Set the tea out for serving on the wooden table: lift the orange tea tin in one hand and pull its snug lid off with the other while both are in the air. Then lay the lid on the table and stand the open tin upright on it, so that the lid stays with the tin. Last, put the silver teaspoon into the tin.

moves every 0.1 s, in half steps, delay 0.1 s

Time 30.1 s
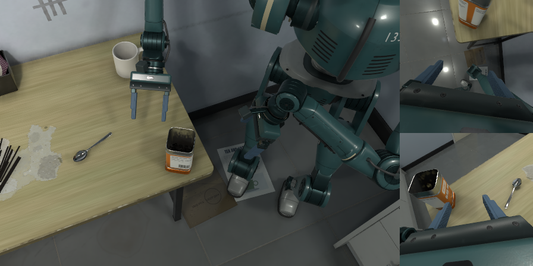C560 R478738397497562422400500504069e486639478 L546733383468595499496500600103e627708351

R440512499531516498500
R446514499527520497500
R452514496525524495500
R456514497523526495500
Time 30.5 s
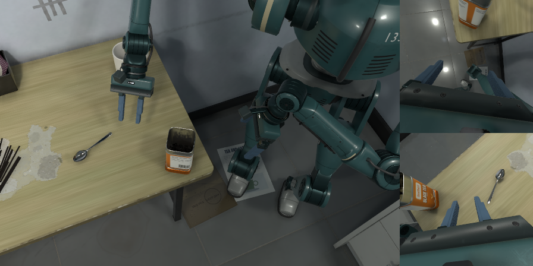C560 R464742397490580441401500517036e483633466 L546733383468595498496500600103e627708351

R460514497521528494500
R462516497519530494500
R466518496519530494500e492492433
R468522496517530492500e493494423
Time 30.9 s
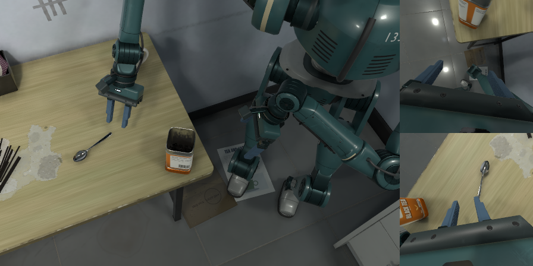C560 R455745397483589458408500538036e481631453 L546733383468595498496500600103e627708351

R472528495515532492500e490516452
R474532495513532494500e486536484
R478532495509528495500e487536488
R484532496507522495500e490532483
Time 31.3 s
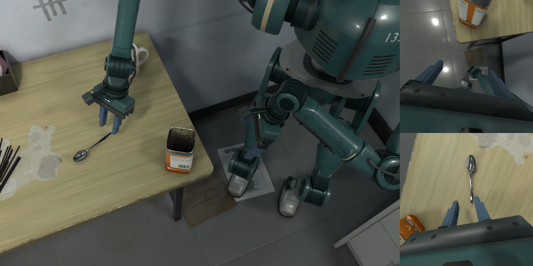C560 R450751396480594471417500556036e479635447 L546733383468595498496500600103e627708351

R490528497502516496500e492526483
R494520497500510500500e496516485
R498510498500504500500e497508490
R500504498e499504494
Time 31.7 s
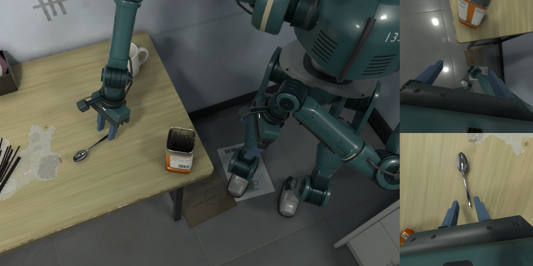C560 R447756396479595476425500566036e477640444 L546733383468595499496500600103e627708351

hold
hold
hold
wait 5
R498502502
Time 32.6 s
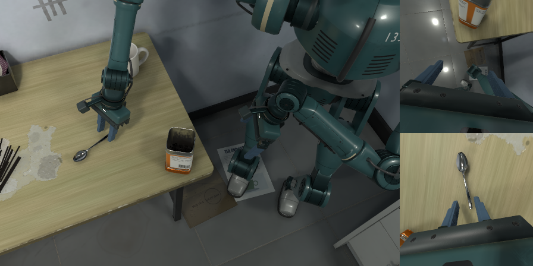C560 R447757395479595477425500567036e477640443 L546733383468595499496500600103e627708351

R495506505500498500500
R495508507
R498508504
R500510500
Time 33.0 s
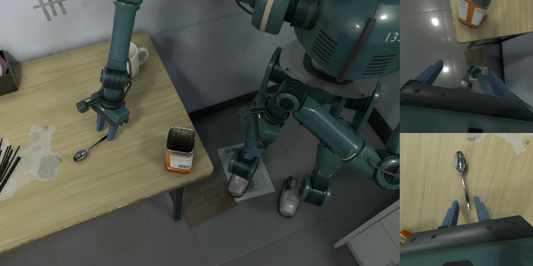C560 R447758396479595476425500566036e477642444 L546733383468595499496500600103e627708351

R500510500
R500510500
R500510500e498512504
R500512500e497516512
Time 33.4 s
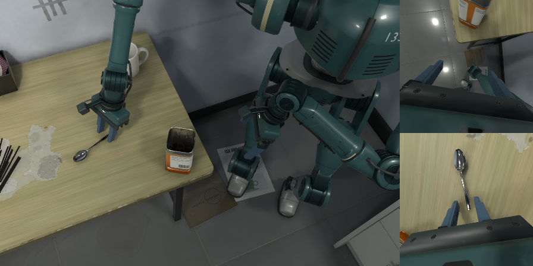C560 R447760396479595476425500566036e477643443 L546733383468595499496500600103e627708351

R500512500e496518514
R498510500e497516508
R500510500e498514504
R500510500
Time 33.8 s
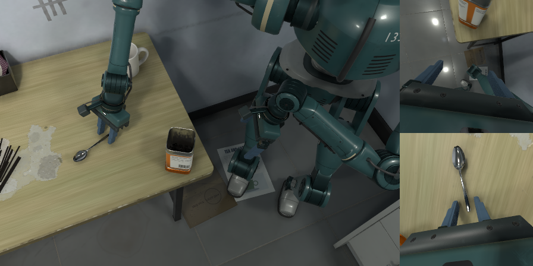C560 R447763396479595476425500566035e476647445 L546733383468595499496500600103e627708351

R500500500
hold
hold
hold
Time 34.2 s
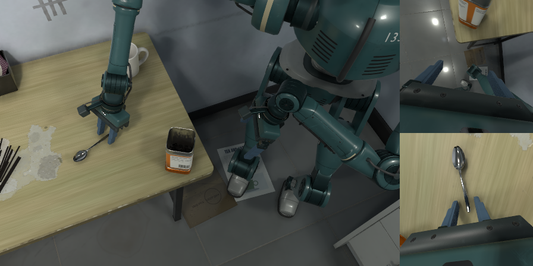C560 R447763396479595476425500566036e476647446 L546733383468595499496500600103e627708351

hold
hold
R500500500500500500464
hold
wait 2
